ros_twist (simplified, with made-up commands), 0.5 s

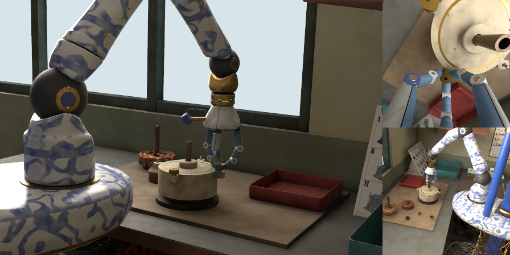R 492 8 121, 0 0 -100, 83 56 0, 18, tips 0 -18 146, 14 9 146, -14 9 147. Base. Camera -407 -1039 473, 60 78 -19, 80 -60 3

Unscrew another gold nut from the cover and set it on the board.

twist: {linear: {x: -0.001, y: 0.001, z: 0.003}, angular: {x: 0.00, y: -0.01, z: 2.12}}
gripper: {position: 0.003}
thumb: {thumb_x: 0.000, thumb_y: 0.000, thumb_z: 0.000}
index: {index_x: 0.000, index_y: 0.000, index_z: 0.000}
middle: {middle_x: 0.000, middle_y: 0.000, middle_z: 0.000}
cmd_vel: {linear: {x: 0.000, y: 0.000}, angular: {z: 0.000}}
